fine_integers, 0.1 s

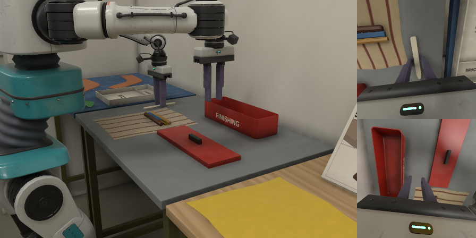R 532 -221 121, 0 0 -100, -98 20 0, 32. L 577 146 17, 0 0 -100, 12 99 0, 34. Base. Camera -275 -1025 408, 60 74 -31, 77 -63 -1
53189,-22087,12113,-19792,24362,14,3195,57714,14558,1659,-1906,-31341,-6,3376,0,0,0

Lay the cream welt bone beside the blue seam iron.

53184,-22065,12109,-19787,24365,19,3195,57726,14561,1338,-1905,-31370,-13,3376,17,-8,1
